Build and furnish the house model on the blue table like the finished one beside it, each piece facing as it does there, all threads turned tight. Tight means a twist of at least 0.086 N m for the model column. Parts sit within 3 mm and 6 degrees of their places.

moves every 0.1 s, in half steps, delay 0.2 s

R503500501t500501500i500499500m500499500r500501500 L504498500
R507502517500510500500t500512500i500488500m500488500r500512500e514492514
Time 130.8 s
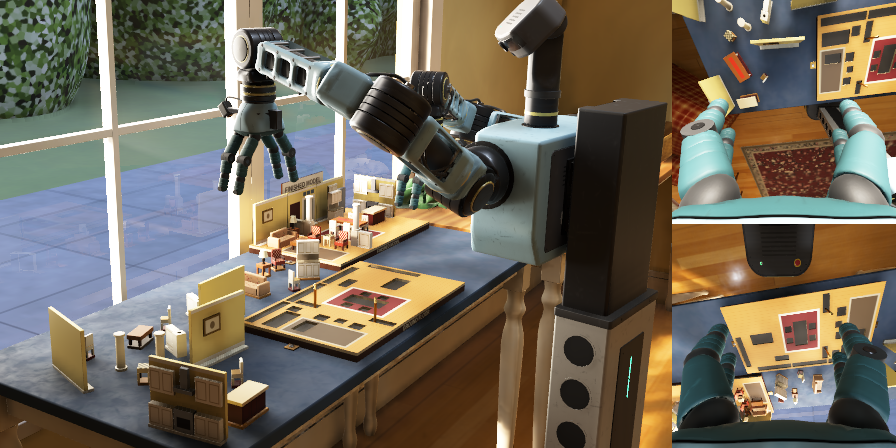C515 R545604689500600500434500425112t519434631i519566631m481566631r481434631e579577751 L465581619500600500566500575112t519566631i519434631m481434631r481566631e517545566

R513504542500526500500e540474536
R524508583500552500500t500511500i500489500m500489500r500511500e584450565
R536510621500576500500t500510499i500490499m500490499r500510499e621446581
R542514649500594500500t500511500i500490500m500489500r500510500e643468583
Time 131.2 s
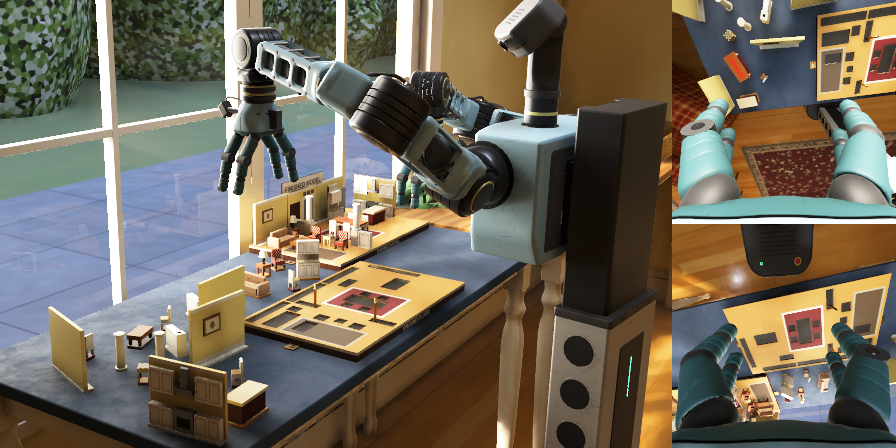C515 R546605694500600500425500433093t519446631i519555632m481555632r481445632e584574756 L465581619500600500566500575112t519566631i519434631m481434631r481566631e517545566

R546514665500604500500t500511500i500489500m500489500r500511500e649496572
R547518671500608500500t500512500i500489500m500489500r500511500e650514556
R548518673500610500500t500512500i500489500m500489500r500511500
R548518675502612499500t500512500i500489500m500489500r500511500
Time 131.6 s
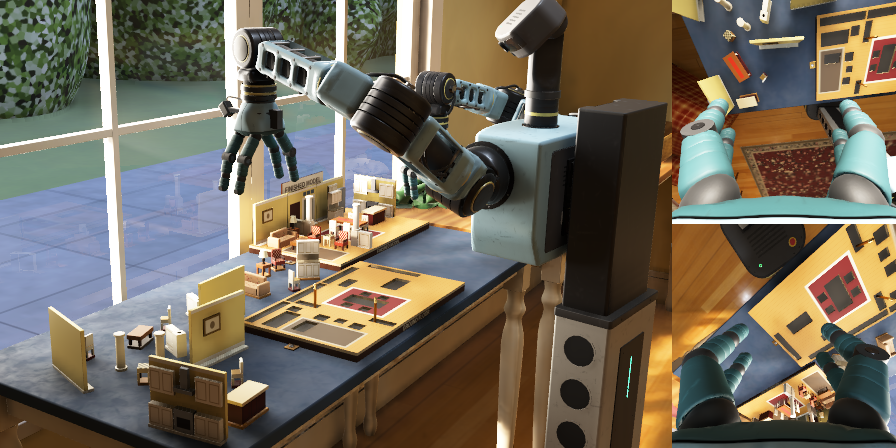C515 R552608720500600499401500484069t519458631i519544631m481543631r481456631e609571769 L465581620500600500566500575112t519566631i519434631m481434631r481566631e517545566

R549518676502612499500t500512500i500489500m500489500r500511500
R549518676502612499500t500512500i500488500m500488500r500512500
R549520676502612499500t500512500i500488500m500488500r500512500
R548520675502612499500t500508500i500487500m500487500r500513500
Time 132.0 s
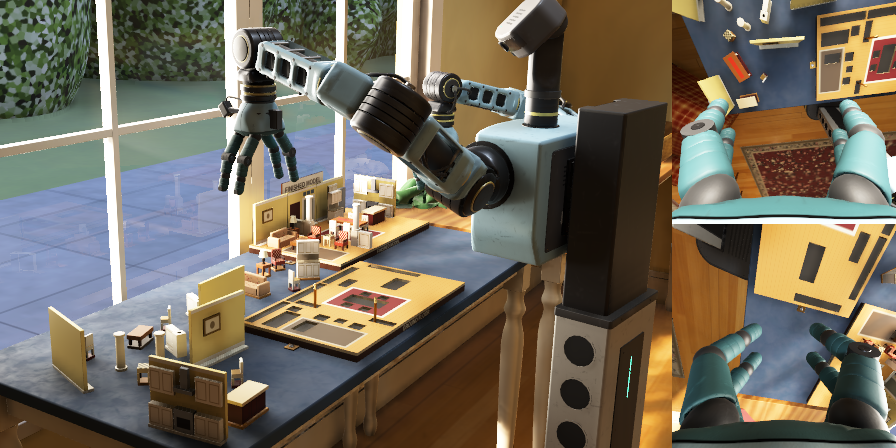C515 R560611749499600499411500546042t519473631i519531632m481531632r481469632e631575772 L465581619500600500566500575112t519566631i519434631m481434631r481566631e517545566

R548520673501610497500t500506500i500489500m500489500r500511500
R542518660503602497500t500504500i500494500m500494500r500506500e536504494
R539516642504590499500t500504499i500495498m500495498r500505498e520500496
R530510613504570499500t500509497i500488496m500488496r500512496
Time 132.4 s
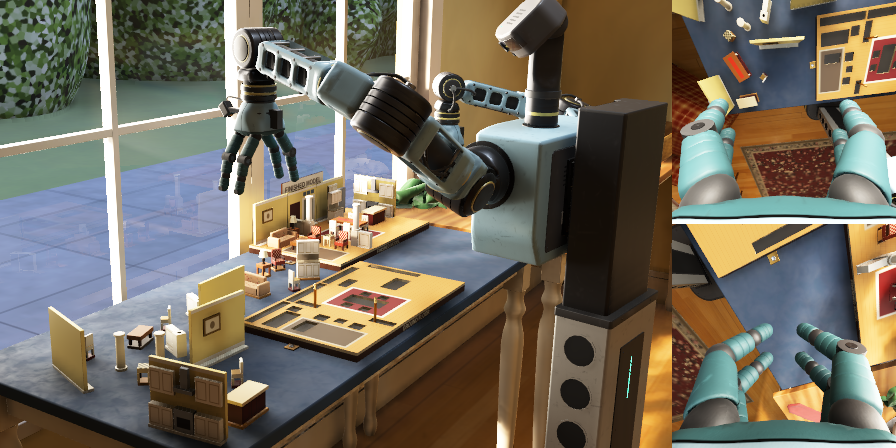C515 R567614777500600498455502589021t519482631i519519632m481519632r481481632e641577771 L465581620500600500566500575112t519566631i519434631m481434631r481566631e517545566

R524508583504552499500t500501500i500498500m500499500r500502500 L501500497
R514504552502532499500t500498501m500501501
hold
R504502509502506499500
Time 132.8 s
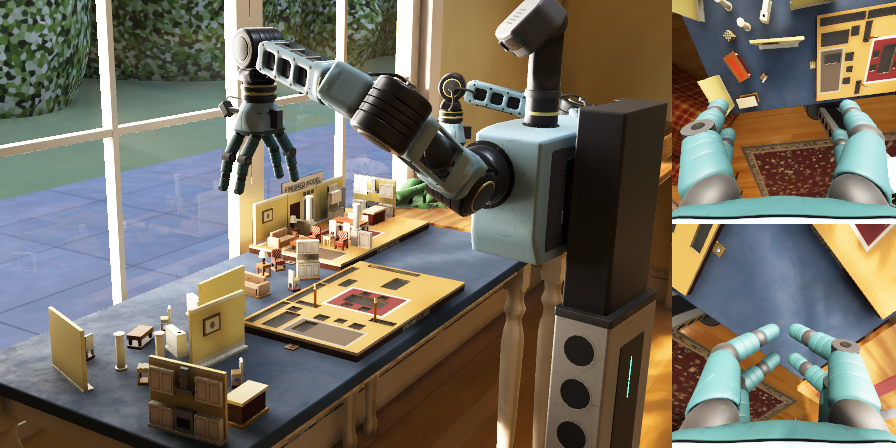C515 R571616793500600499488501599012t519486631i519514630m481514630r481486630e643577771 L465581620500600500566500575112t519566631i519434631m481434631r481566631e517545566

hold
R502500499r500499500
hold
hold
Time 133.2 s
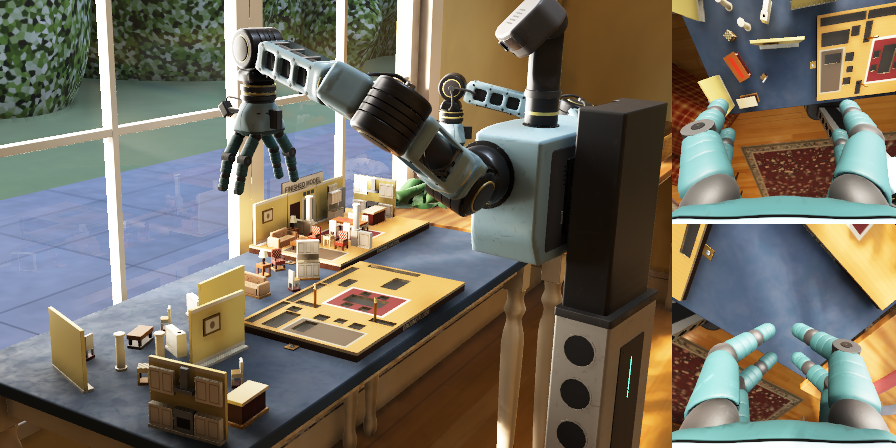C515 R571616795500600500491500600016t519483631i519516631m481516631r481484631e642577771 L465581619500600500566500575112t519566631i519434631m481434631r481566631e517545566

hold
R501498497
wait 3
B500502501
B497511509
B493525523
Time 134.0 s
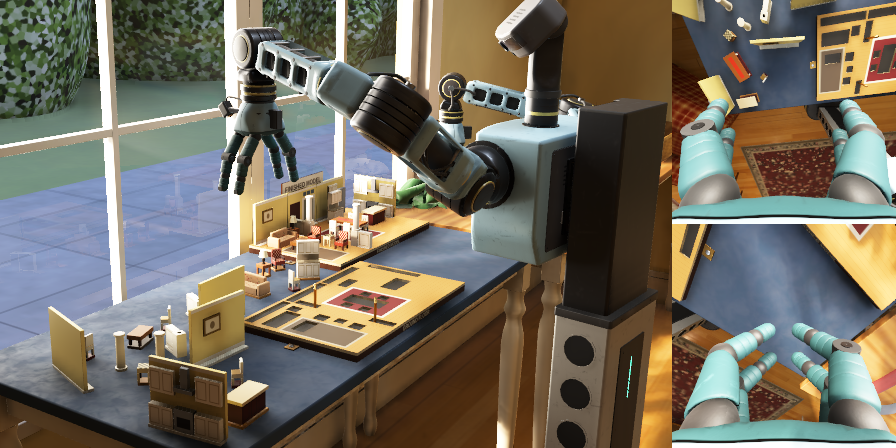C515 R571616794500600500490500600017t519483631i519516631m481516631r481483631e642577771 L465581619500600500566500575112t519566631i519434631m481434631r481566631e517545566

B489539536
B487545541
B487543538
B491532528
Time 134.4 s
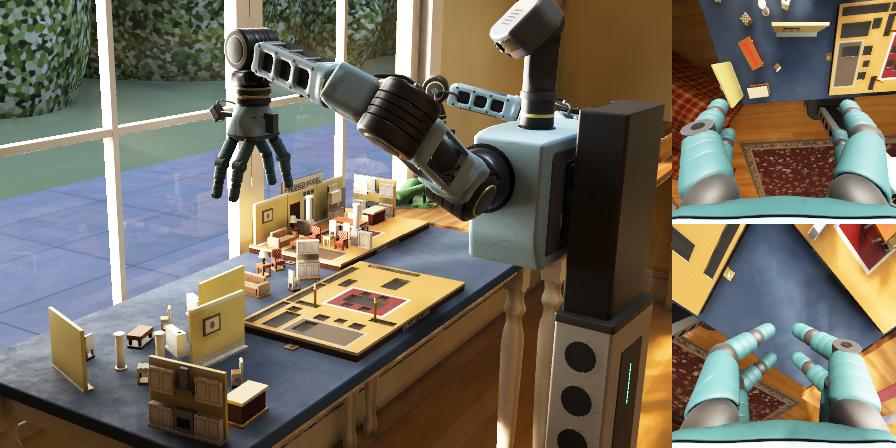C515 R552616778500600500482500598017t519483631i519516631m481516631r481483631e625577761 L462581594500600500559500581112t519566631i519434631m481434631r481566631e518546546

B496516514
hold
hold
hold
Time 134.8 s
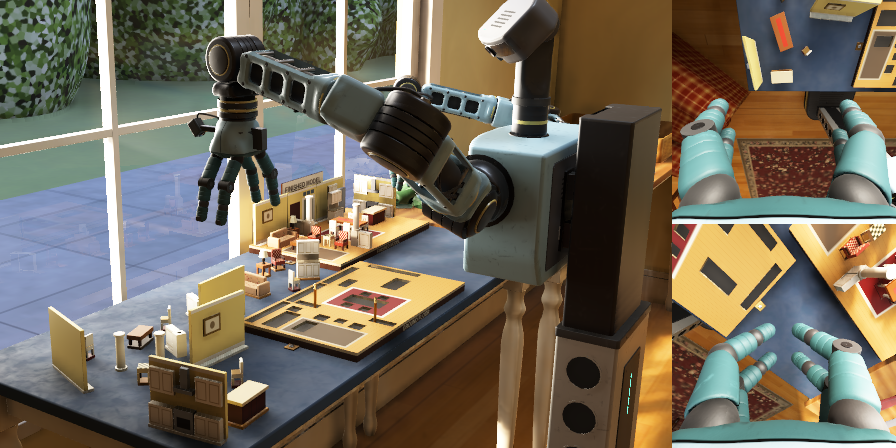C515 R541615766500600500477500597017t519483631i519516631m481516631r481483631e615577753 L461581578500600501554499584112t519566631i519434631m481434631r481566631e520545534

hold
R499492487
hold
hold
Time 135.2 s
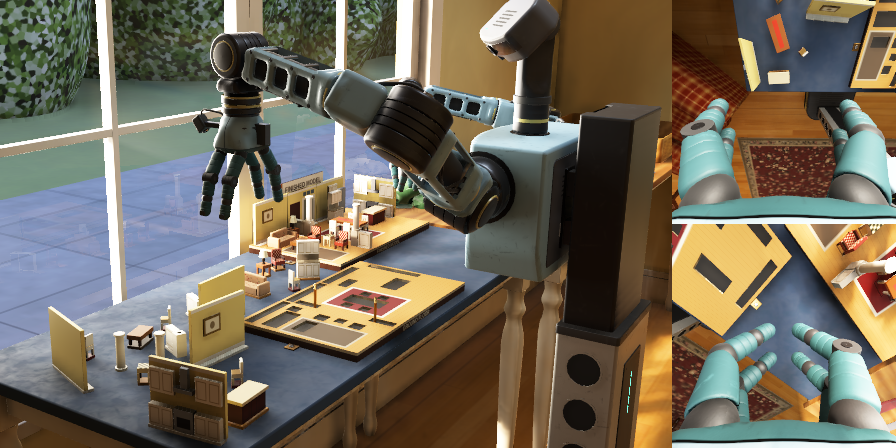C515 R542616767500600500477500597017t519483631i519516631m481516631r481483631e616577754 L461581579500600500555500584112t519566631i519434631m481434631r481566631e520545534

hold
hold
hold
hold
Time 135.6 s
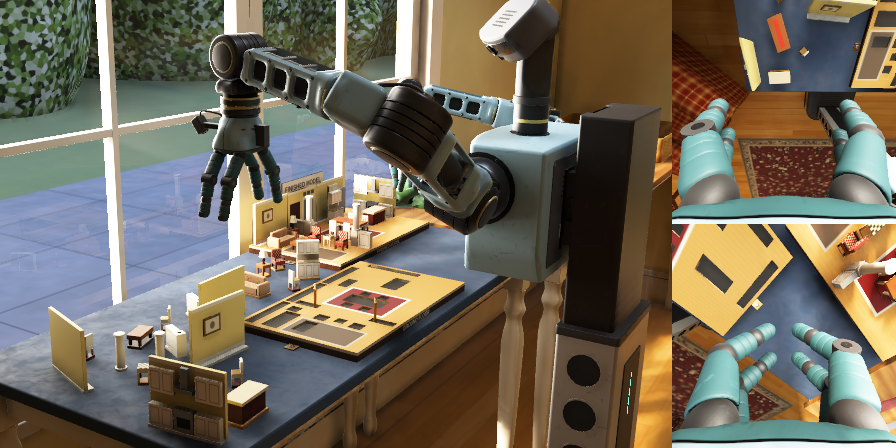C515 R542616767500600500477500597017t519483631i519516631m481516631r481483631e616577754 L461581579500600500555500584112t519566631i519434631m481434631r481566631e520545534

L501500497
L499502492502496499500
L494510481506490500500
L488520466510484498500e500534478
